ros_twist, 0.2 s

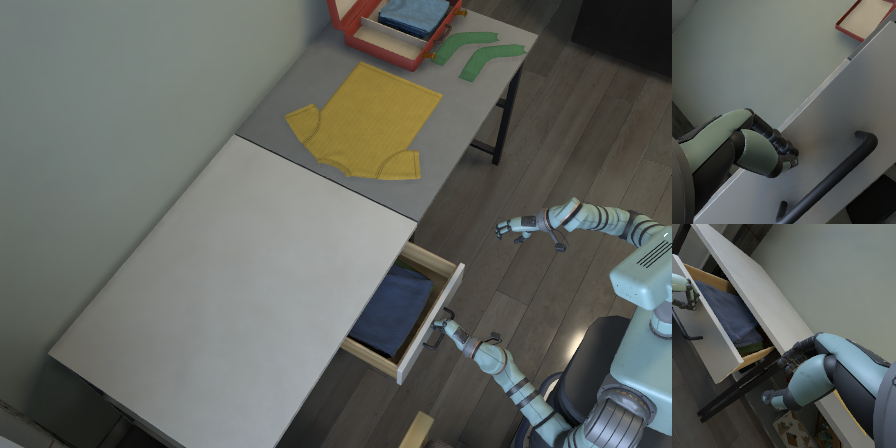R 498 -184 234, 24 10 -97, 91 33 26, 36, tips 13 15 105, 17 63 105, 3 63 105. L 571 88 76, 74 -6 -67, -67 5 -74, 0, tips 12 -32 104, 18 -39 104, 4 -37 103. Base. Camera 308 843 1955, 32 -41 -86, -85 -53 -6

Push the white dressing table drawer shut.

right_twist: {linear: {x: 0.000, y: 0.000, z: 0.000}, angular: {x: 0.00, y: 0.00, z: 0.00}}
right_gripper: {position: 0.036}
right_thumb: {thumb_x: 0.000, thumb_y: 0.000, thumb_z: 0.000}
right_index: {index_x: 0.000, index_y: 0.000, index_z: 0.000}
right_middle: {middle_x: 0.000, middle_y: 0.000, middle_z: 0.000}
left_twist: {linear: {x: 0.107, y: -0.002, z: 0.000}, angular: {x: 0.02, y: -0.05, z: 0.04}}
left_gripper: {position: 0.000}
left_thumb: {thumb_x: 0.000, thumb_y: 0.000, thumb_z: 0.000}
left_index: {index_x: 0.000, index_y: 0.000, index_z: 0.000}
left_middle: {middle_x: 0.000, middle_y: 0.000, middle_z: 0.000}
cmd_vel: {linear: {x: 0.000, y: 0.000}, angular: {z: 0.00}}
